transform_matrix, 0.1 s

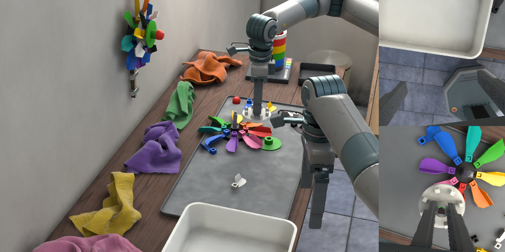R 562 -357 128, 0 1 -100, -8 -100 -1, 20. L 492 231 228, 0 0 -100, 0 -100 0, 128. Camera 720 1312 1048, 2 -86 -51, -100 -3 0
right matrix: 0.997 -0.077 -0.005 0.562 -0.077 -0.997 0.007 -0.357 -0.005 -0.006 -1.000 0.128; gripper: 0.020
left matrix: 1.000 0.000 -0.001 0.492 0.000 -1.000 0.001 0.231 -0.001 -0.001 -1.000 0.228; gripper: 0.128

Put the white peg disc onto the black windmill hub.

right matrix: 0.996 -0.091 -0.002 0.572 -0.091 -0.996 -0.001 -0.405 -0.002 0.001 -1.000 0.120; gripper: 0.000
left matrix: 1.000 0.000 0.000 0.492 0.000 -1.000 0.001 0.231 0.000 -0.001 -1.000 0.227
